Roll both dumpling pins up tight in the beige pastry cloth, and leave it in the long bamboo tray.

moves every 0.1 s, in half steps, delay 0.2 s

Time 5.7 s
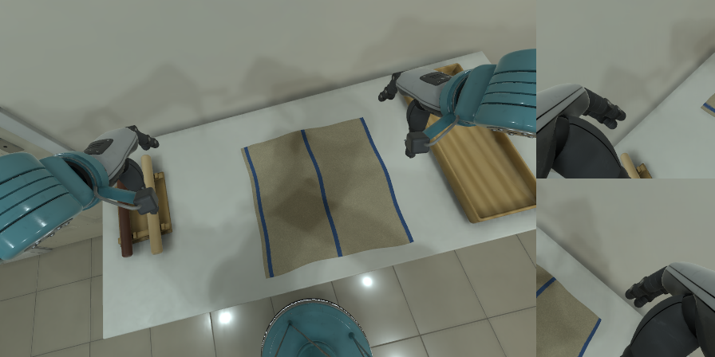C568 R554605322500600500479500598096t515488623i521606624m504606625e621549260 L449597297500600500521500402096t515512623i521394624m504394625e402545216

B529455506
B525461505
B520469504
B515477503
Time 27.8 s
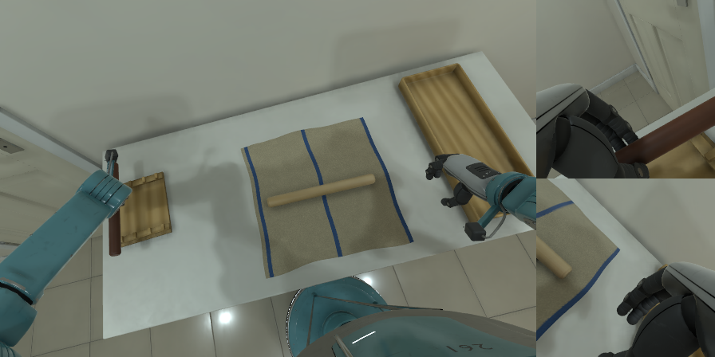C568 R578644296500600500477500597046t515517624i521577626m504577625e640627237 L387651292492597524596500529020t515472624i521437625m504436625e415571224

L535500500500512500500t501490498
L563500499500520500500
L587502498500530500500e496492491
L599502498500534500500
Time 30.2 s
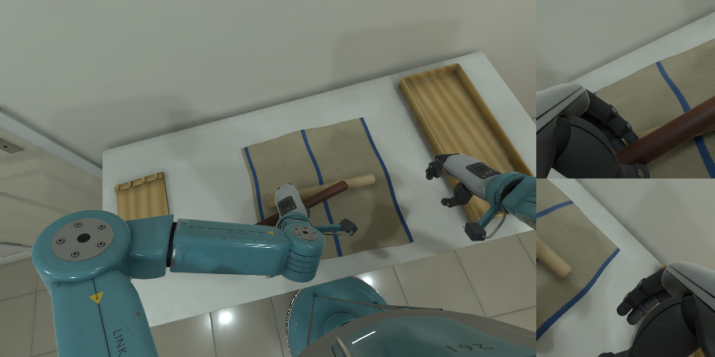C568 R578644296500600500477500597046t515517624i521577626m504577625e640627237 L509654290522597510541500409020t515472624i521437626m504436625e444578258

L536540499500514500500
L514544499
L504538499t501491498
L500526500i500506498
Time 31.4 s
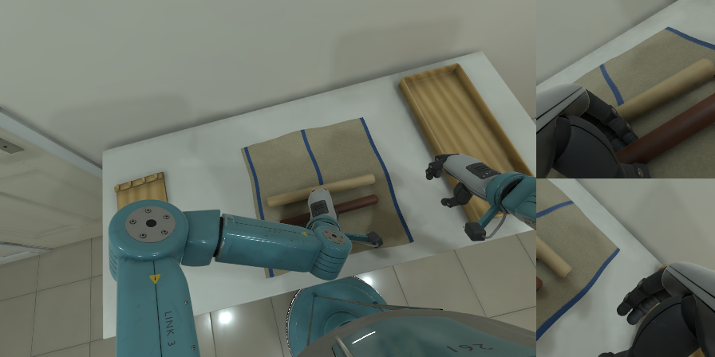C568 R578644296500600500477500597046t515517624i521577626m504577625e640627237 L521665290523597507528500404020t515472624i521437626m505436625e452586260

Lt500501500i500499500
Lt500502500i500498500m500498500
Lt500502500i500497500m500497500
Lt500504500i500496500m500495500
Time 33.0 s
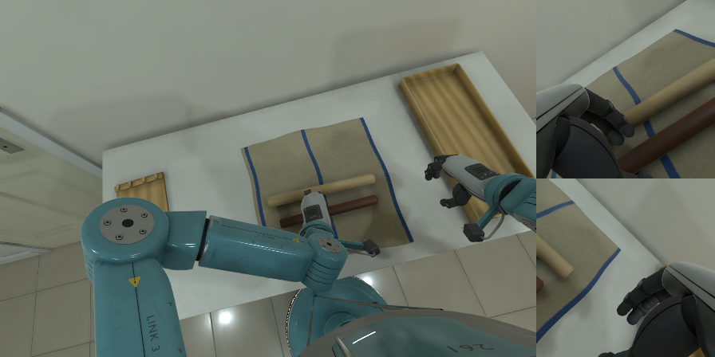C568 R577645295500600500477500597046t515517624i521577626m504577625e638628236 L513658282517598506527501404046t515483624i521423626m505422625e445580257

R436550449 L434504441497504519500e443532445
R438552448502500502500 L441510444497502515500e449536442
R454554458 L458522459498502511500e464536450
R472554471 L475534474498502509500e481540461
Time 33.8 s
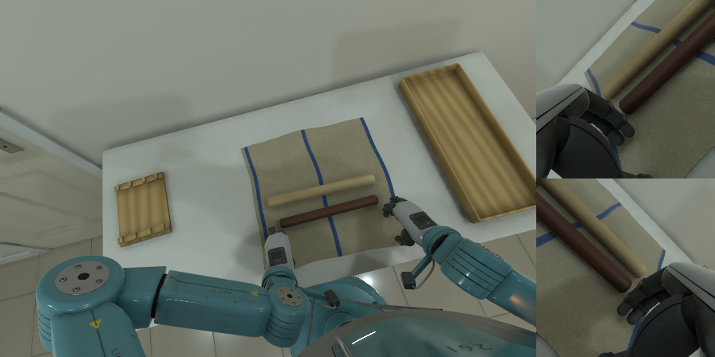C568 R558666280500600502476498597046t515517624i521577626m504577625e629634222 L493666264499600502524502403046t515483624i521423626m505422625e431591241

R502512500
hold
hold
R502510500t500504501i500495500m500495500 Lt501496501i500506500m500505500
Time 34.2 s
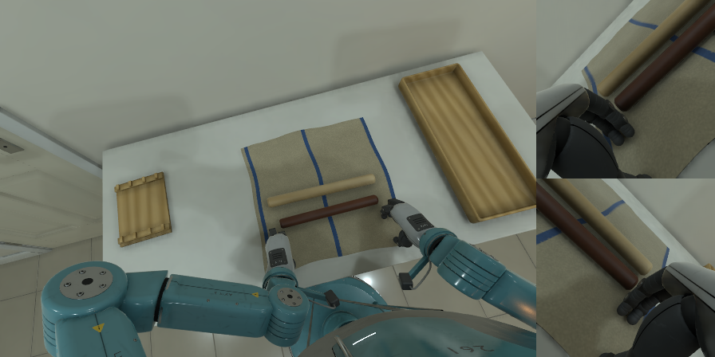C568 R558666279499600502476498597045t515517624i521577626m504577625e629634222 L493666264500600502523502403045t514483624i521423626m505422625e431592240

R502508502502500500500 L498508500
R501508504504500499500t500504500i500495500m500495500 L498508502502500502500i500506500m500505500
Rt501505500i500495500m500495500 L497508505504500501500t501495500i500507500m500505500
R501510506504500499500t501506500i500495500m500495500 L497508507i500507500m500505500
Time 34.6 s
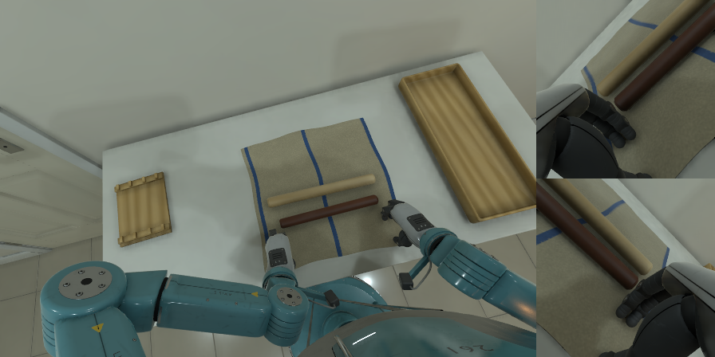C568 R558666279499600502476498597040t514518625i521572626m504572625e629634222 L493666264500600502523502403039t514482625i521429626m505427625e431592240

R501510508i500494500m500495500 L497510507t501494500i500507500m500505500
R501510508504500499500t501506500i500494500m500495500 L497510507504500501500t501494500i500507500m500505500
R499510508t501507500i500494500m500495500 L497508507t501499500i500507500m499505500
R499510508t501507500i500494500m500495500 L497510507i500507500m499505500
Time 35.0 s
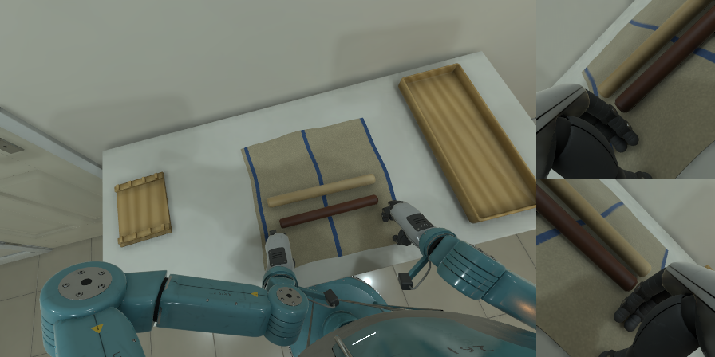C568 R558666280499600504476496597030t514520625i521564626m504565625e629634222 L493666264499600503523503403028t514480625i521439626m505434625e431592240

R501510508504500501500t501507500i500494500m500495500 L496510509504498501500i500507500m500505500
R501512508t501508500i500494500m500495500 Li500507499m500505500
R501512506t500508500i500494500m500495500 L497510507504500501500i500508499m500505500
R501512508t500509500i500494500m500495500 L498510509i500507499m500505500
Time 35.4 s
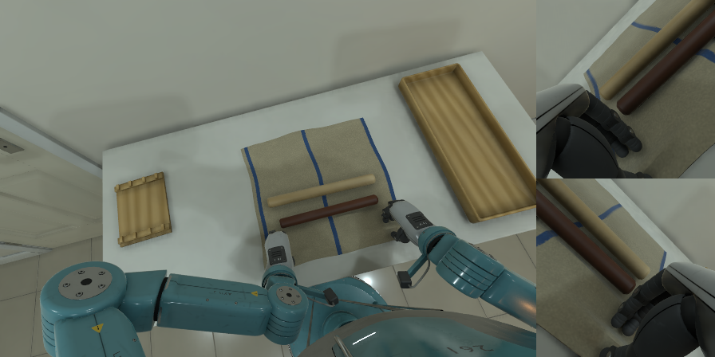C568 R558666281498600505476495597018t515525625i521557626m504559626e629634223 L492666265499600505523505403023t515482625i521447626m504441625e431592240

R501512508504500499500t500509499i500493499m500495500 L498510509504500501500m500505500
R501512508t500509499i500493499m500494500 L495510507m500506500
R501512506504500499500t500508500i500494499m500494500 L497510507m500506500
R501510508t501506500m500494500 L497510507m500506500
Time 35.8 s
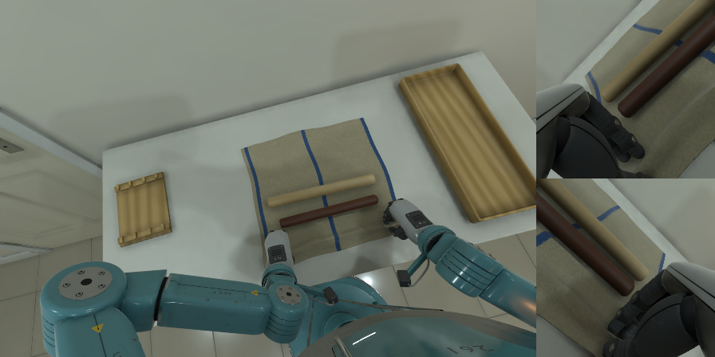C568 R557666282498600506476493597004t515533625i521550625m504553626e629634223 L492666266499600506523506403017t515483625i521454624m504446626e431592240

R501510508t501506499m500495499 L495510507505500503500t500493499i500499500m500501499
R501512508t501510497i499495498 L495510507t502480496i499507497m501504497
Rt503523492i498487494m500494496 Lt503468492i498514493m501507495
Rt504534485i497480490m501490494 Lt503466488i497516491m501510495
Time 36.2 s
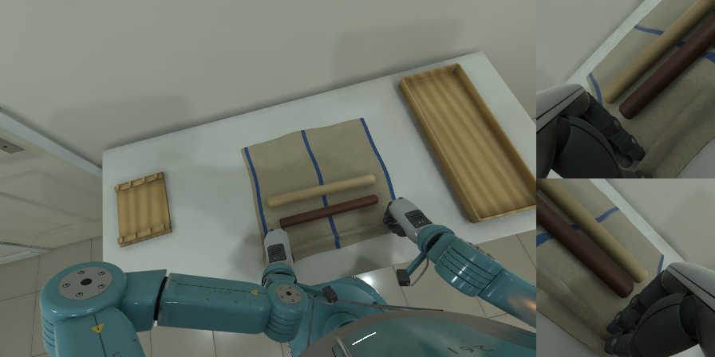C568 R557666283498600507476492597000t514535625i521548625m504547625e629634223 L492666267498600507523507403002t516473623i521459622m505453624e431592240

R503510504t505537482i497478488m501490494 Lt503469488
R501500506t505537482 L499498504t503469487m500505498
R502490510 L498486509t503468487
R500474512 L498474513m500505498
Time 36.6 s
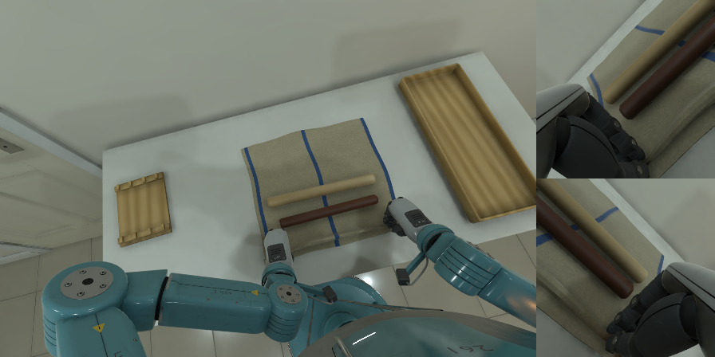C568 R557666284498600507476493597000t515537625i521548625m505546624e628634223 L492665268498600507523508403000t516471623i521458623m505460621e431592240

R498464511 L498466511t503467487e493474507
R498466509 L498466509
R498474509 L498474509
R499486506 L499486504t503467486
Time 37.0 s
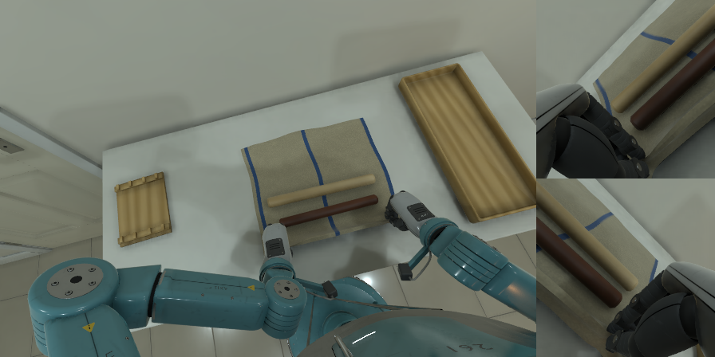C568 R557659285498600508476492597000t515537625i521548625m505546624e626635226 L491659270498600508523508403000t516470624i521457623m505461621e429587241

hold
hold
hold
hold
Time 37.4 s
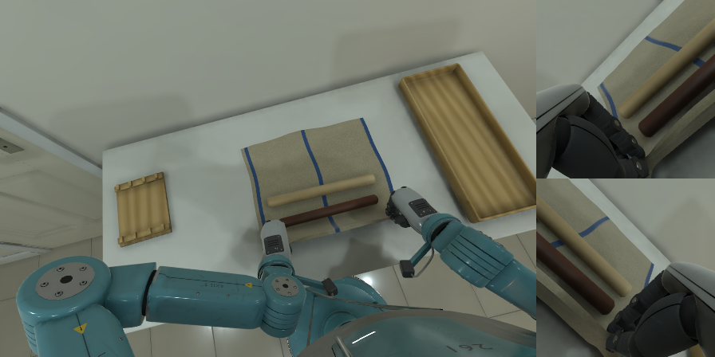C568 R557658286498600508476492597000t515537625i521548625m505546624e626635227 L491657271498600508523508403000t516469624i521456623m505461621e429586241

R497496507498500500500 L497496507498500498500
R495490515496500499500 L495492517496500499500
R491484530493500497500e477502541 L489486530492500499500
R487482541491500498500 L487482541489500498500
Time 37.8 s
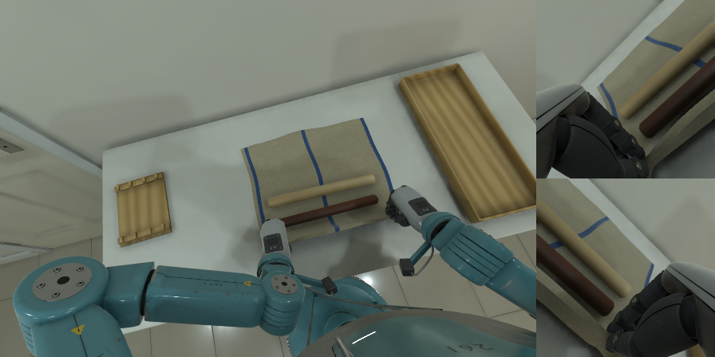C568 R556656288499600505476494597000t515537625i521548625m505546624e624635229 L490656273498600505523506403000t516469624i521456623m505461621e428585241

R485486552491500498500 L487484549491500498500
R486492555494500499500 L484490556e497472507
R486498557 L484498560498500498500e502476510
R484502560 L487504561e506486511
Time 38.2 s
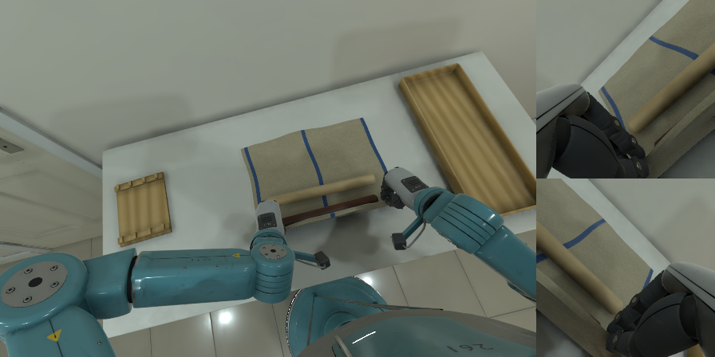C568 R553654298500600501476500597000t515537625i521548625m505546624e617635240 L488653282499600501523501403000t516469624i521456623m505460621e427578242

R486508559 L486508557e508494511
R488510555 L485510553e508496511
R489512549 L487512549
R490516545 L490516545
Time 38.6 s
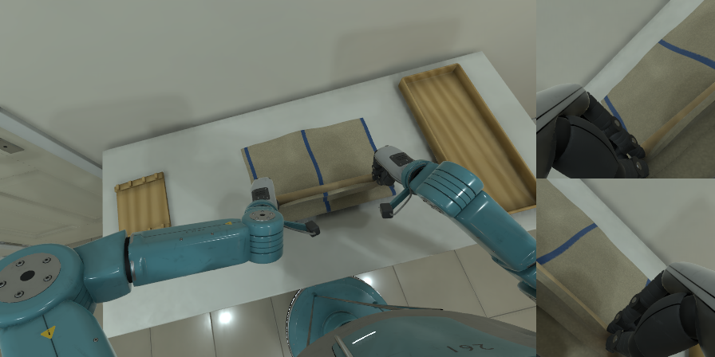C568 R550655310500600500476500597000t515537625i521548625m505546624e612634248 L485655295500600499523499403000t516469624i521456623m505460621e429576245

R491520540 L491520538
R490522534 L492522534
R493524530 L493522530
R494522525 L492524524
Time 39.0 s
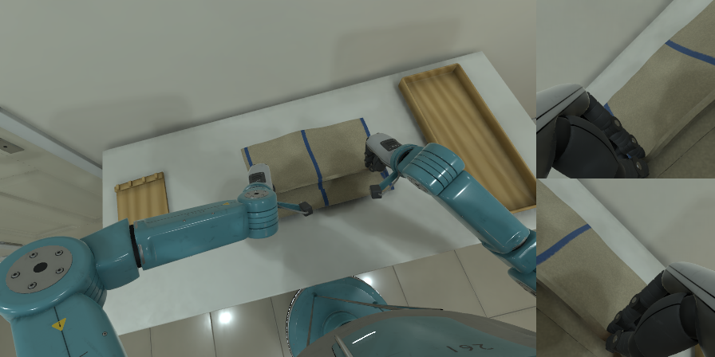C568 R548660320500600500476500597000t515537625i521548625m505546624e609632252 L482660304500600500523500403000t516469624i521456623m505460621e431578247

R497518517 L495520517
R498512511t505535483 L498512511t502468487i497518490m500503498
R499506506t503524489i498489494m500500497 L498506509t501477492i499507496m500494501
R497502507t501500497i500510501m499512500 L497502507t500496499i500485503m499482504
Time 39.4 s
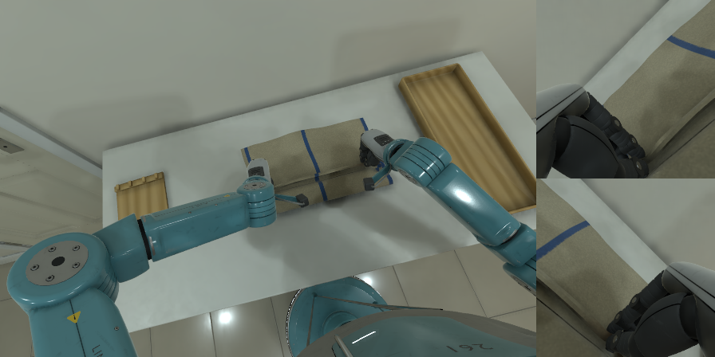C568 R547663324500600500476500597000t515537625i521548625m505546624e608632254 L482663308500600500523500403000t516469624i521456624m505460621e433580248

R497502507t501483500i501524501m499523502 L497500507t498512501i501473503m499472504e503494506
R499500506t501479500i502523500m499520501 L499500506t499517501i498473500m499477502
R499498506t500483501i501517499m500516500 L499500506t499514501m500485500
R497498507t500502500i500498499m500499500 L499498506t500496500i499503499m500501500
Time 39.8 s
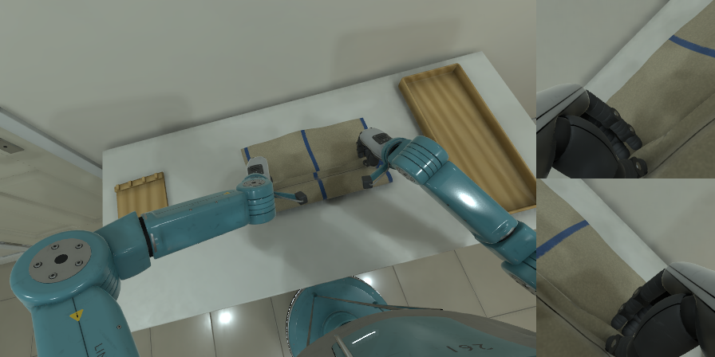C568 R547663325500600500476500597032t515523624i521571626m504568625e607632255 L481663309500600500523500403032t515478624i522429626m504432625e434579249

R497488507t500501501i500498500m500502501 L499488506t500497500i500502500m500499500
R499478504t500498500i500502500m500503500 L501476506t500501500i500499500m500496500
R499468492506500501500t500490500i500510500m500511500 L507466495506500501500t500510500i500490500m500489500
R497462472513500504500t500486500i500514500m500514500 L514464477513500504500t500515500i500486500m500486500
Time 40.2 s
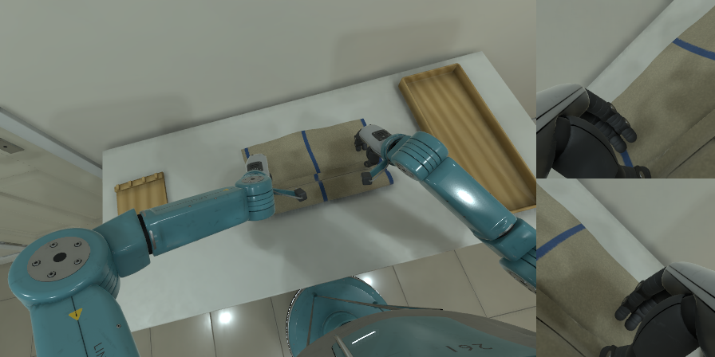C568 R546661326500600500476500597034t515522625i521571625m504571625e606631256 L481661310500600500523500403031t515476624i521429625m504430625e433578249

R498468443521500506500t500484500i500516500m500517500 L526470451521500506500t500517500i500484500m500484500e490506488
R498476423528500507500t500483500i500517500m500517500 L536476432528500507500t500518500i500483500m500483500e496518491
R499484429525500506500t500482500i500517500m500517500 L535484437527500505500t500518500i500483500m500482500
R499490447519500505500t500484499i500512500m500516500e524510453 L526490455521500504500t500517499i500487500m500483500
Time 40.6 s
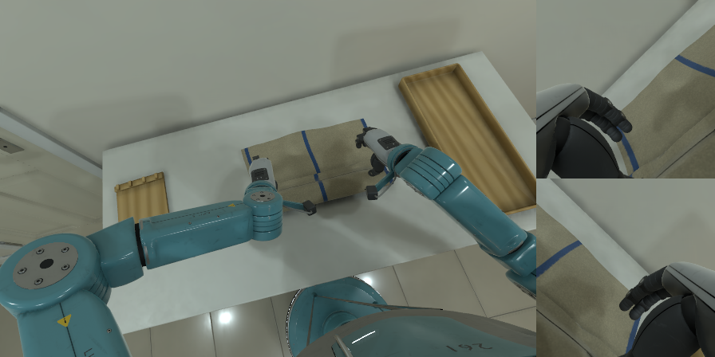C568 R546654316496599515476484596072t515504625i521591626m504591625e611634247 L486654302496599515523515404070t515495625i521410626m504411625e431579247

R497496474511500502500t500490498i500507499e514502477 L514496477
R499500492i500504499e505500493 L505500493i500495499
hold
hold
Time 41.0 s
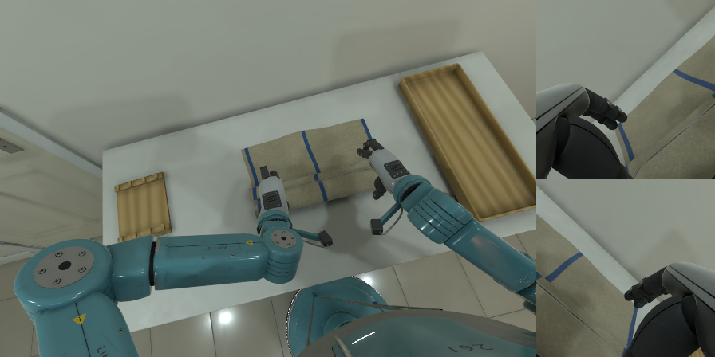C568 R545652309494597525477475594096t515488623i521604625m504606626e615636240 L489652296494597524522525406096t515512623i521396625m504394625e432582246

R500500500
Lt501501500
Lt500501500
hold
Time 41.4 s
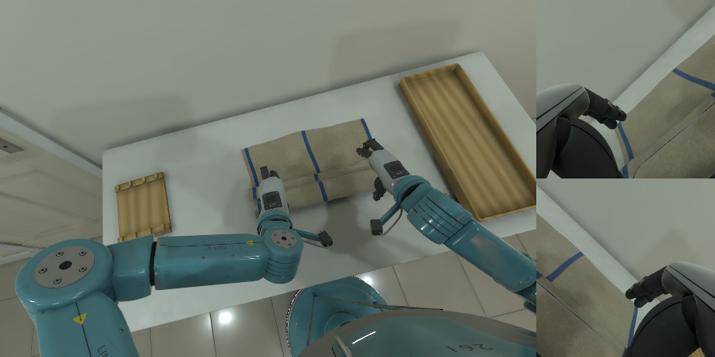C568 R545652309494597524477475594096t515487623i521606624m504606625e615636240 L489652296494597524522524406096t515512623i521395625m504394625e432582246

hold
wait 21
Lt511493502i500494498m500498500
Lt543467499i502482491m500490498
Lt559437483i503474485m500476494
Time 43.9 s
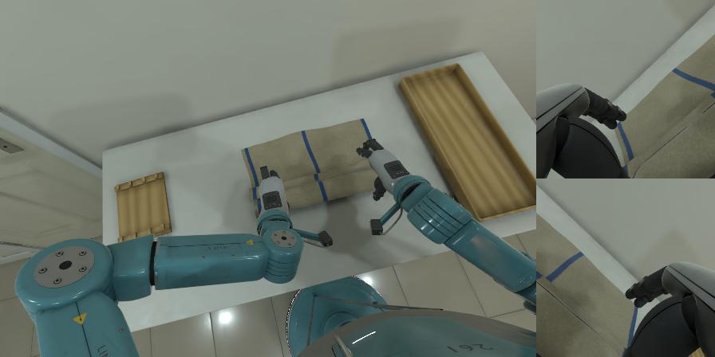C568 R545652309494597524477475594096t515487623i521606624m504606625e614636240 L489652296494597524522524406096t518511623i521394624m504393625e432582246

Lt543416463i504472479m500462483
Lt499415453i503483485m501466480
Lt480443466i502491491m501485488
Lt482474484i501494494m500493492
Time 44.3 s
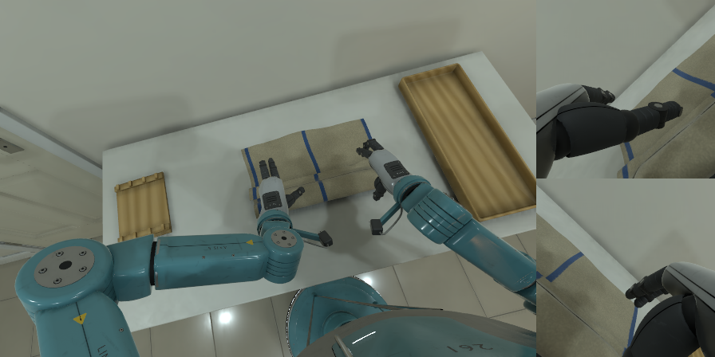C568 R545652309494597524477475594096t515487623i521606624m504606625e614636240 L489652296494597524522524406039t572412583i525364605m504351607e432582246

Lt490493497
Lt495498500
Li500500499
Rt503502501i500501500 Li500500499
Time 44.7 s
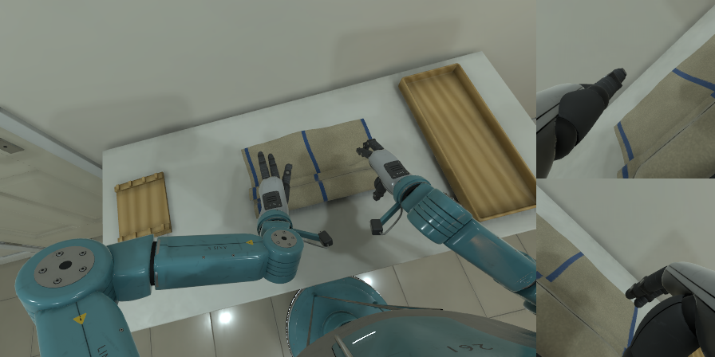C568 R545652309494597524477475594096t515487623i521606624m504606625e614636240 L489652296494597524522524406028t557397575i526359600m504347602e432582246

Rt528519503i501510496m500506499 Li501497496m500499500
Rt554548492i503519490m500517496
Rt555576473i505532478m500533488
Rt523587455i504529477m501533484 Lm500500499
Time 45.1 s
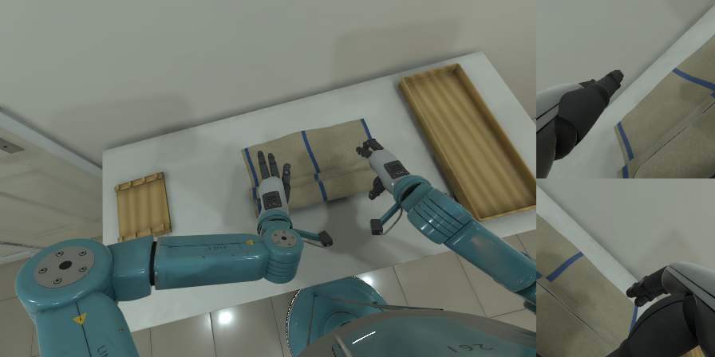C568 R545652309494597524477475594093t546507625i522615620m504614624e614636240 L489652296494597524522524406030t556396575i527357597m504346602e432582246

Rt490569460i503520481m501522487 Lm500499498
Ri501507492m500512490 Lm500500499
Rt484515492i501502497m500508492 Lm500500501
Rt490506498
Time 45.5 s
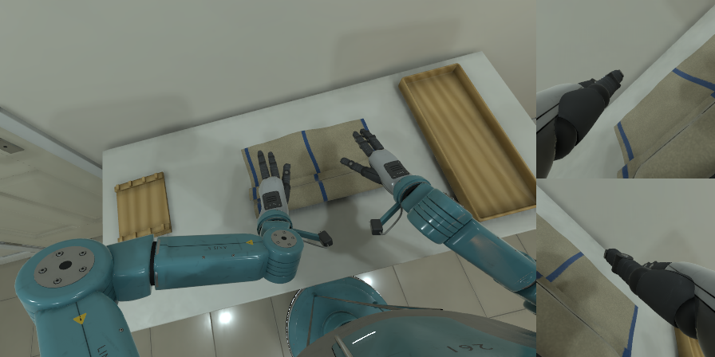C568 R545652309494597524477475594033t566597577i526642599m504649608e614636240 L489652296494597524522524406030t556396575i527356597m504346601e432582246

R500508500502500500500i500501499 L500508498502500502500
R502530498508500501500i500501499 L501530496509500502500m500499499
R503556493515500503500i500501498 L503554493515500503500
R502576491519502505500t499501499i500502497 L502574491519500505500m500499498e526560495
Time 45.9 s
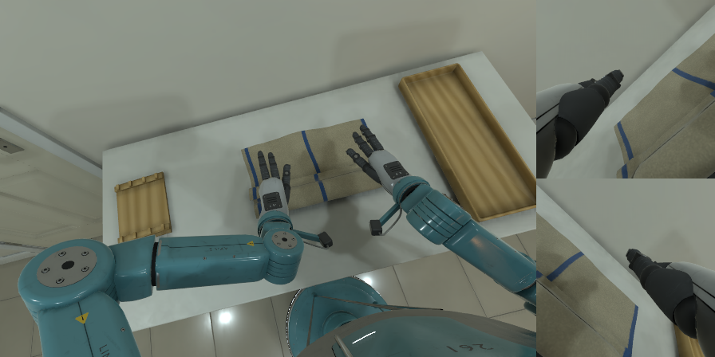C568 R545655309494596527477473593030t556603575i527641600m504654602e615636238 L489655296493596526522527406030t556396575i527356597m504346602e433585246

R502580491520500507500 L502582489521500504500e531562494
R502572491517500505500 L501572492519500503500e531556492
R502560491515500503500 L501558494513500504500m500499498e525546491
R499548494 L501548496m500499498
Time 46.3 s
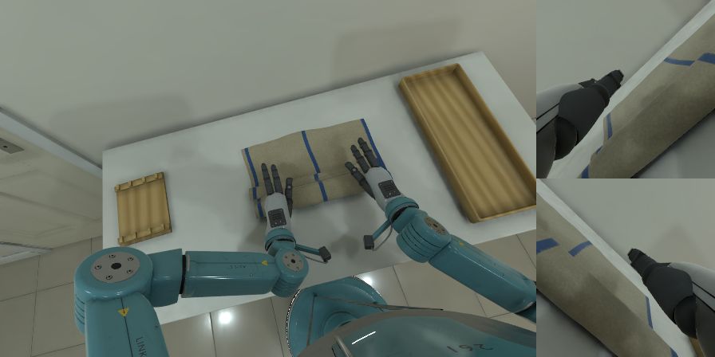C568 R546671308491591539479459589028t555604575i526640601m504654602e618637229 L490671294491591540521541411029t556396575i527356597m504348604e439598245

R498534511 L498534513502500500500m500498497e510528486
R490516547 L490516545e503510493
R483508572 L480508571m500497496e504494509
R481508583 L478508581e510488521
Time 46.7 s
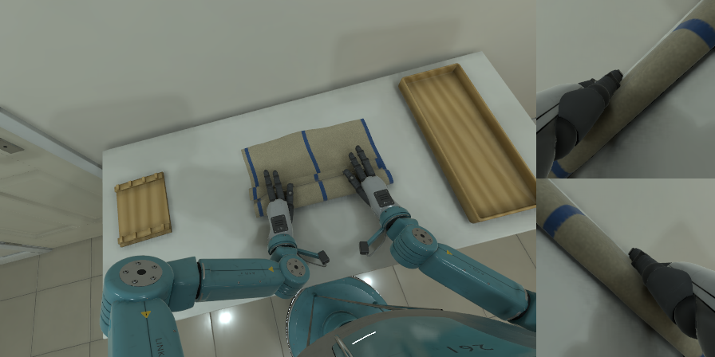C568 R545678311489590543479455587027t555605573i526640601m504654602e616637229 L489678298490590543521544413028t555396573i527356597m504349605e441603243

R481506585 L479506583e514488522
R483508584t501499502 L478508581e520490523
R483512584 L477512584e525494524
R483514586 L477516584e531498525
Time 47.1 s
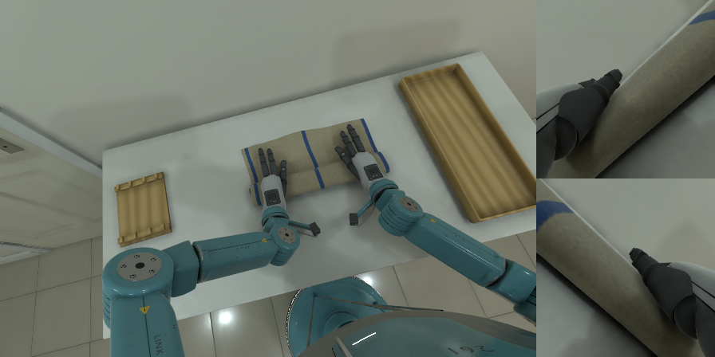C568 R540677331489590543479456587028t556604574i526640601m504654602e608636243 L485677318491590543521544413028t555396574i527356597m504349605e444600247

R487502572t501499501 L482504568
R495484538t499500501 L490484534t500500501
R502472498t499500500 L500472498
R510472455t501500499 L508472456
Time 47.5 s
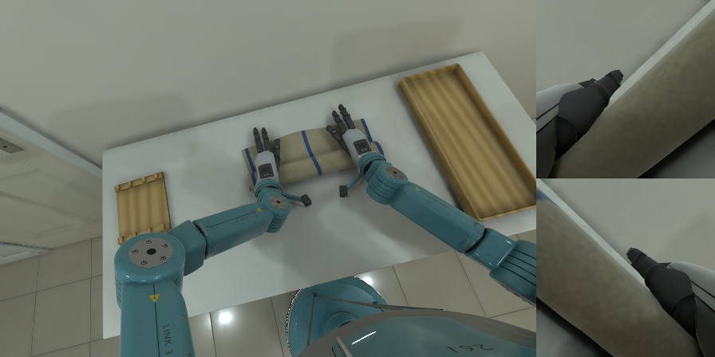C568 R537677343490590542479457588029t557603575i526640601m504654602e602632253 L482677329490591541521542412028t556396575i527356597m504349605e447598251

R519486423t500501499e546516451 L519486425t501500499e474498482
R521500415 L521500415t500500499e480506481
R518514430 L518512430e491514481
R509528462t501500500 L509528462e504520489
